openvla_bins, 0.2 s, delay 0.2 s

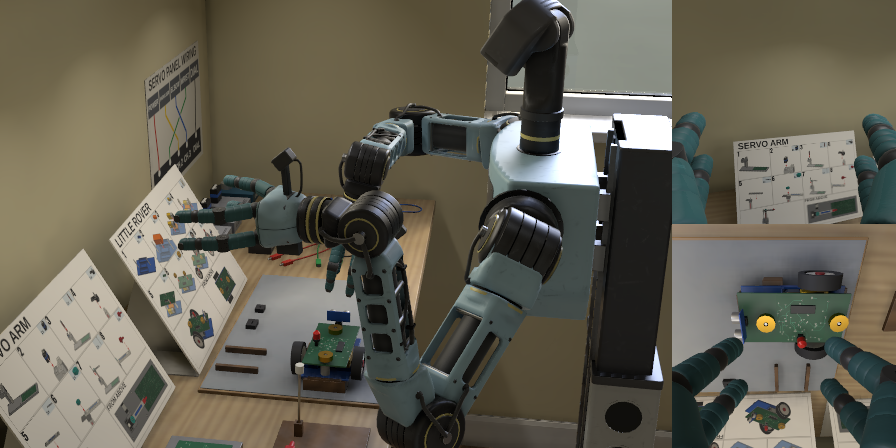R 13 97 1888, -18 91 38, -16 35 -92, 60, tips 19 -38 131, 19 38 131, -19 38 131, -19 -38 131. L -162 -16 1368, -93 -7 37, 37 -37 85, 112, tips 19 66 131, 19 -66 131, -19 -66 131, -19 66 131. Base. Camera 980, 0 -93 -37

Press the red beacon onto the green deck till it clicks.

128 128 128 128 128 128 137 128 128 128 128 128 128 128 128 128 128 128 128 128 128 128 128 128 128 255 128 128 128 128 128 128 128 128 128 128 128 128 128 128 128
